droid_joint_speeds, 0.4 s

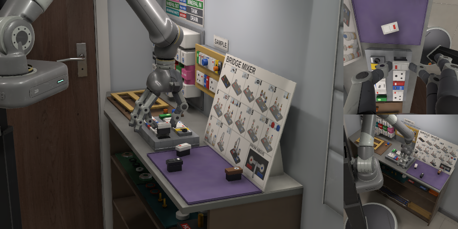R joints -75 44 -51 119 37 52 117, 442 245 91, -3 -3 -100, -75 -66 4, 39, tips 0 -32 176, 30 95 176, 0 30 178, -30 95 176. Torso joints 854. Base. Camera 1068 -1284 633, -35 89 -30, 93 36 0

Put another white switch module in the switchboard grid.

[0.01, 0.02, 0.02, -0.01, 0.02, -0.01, 0.00, 0.84, 0.000, -0.002, 0.000, 0.000, 0.000, 0.000, 0.000, 0.002, 0.000, 0.000, 0.000, 0.000, 0.000, 0.000, 0.000, 0.000]
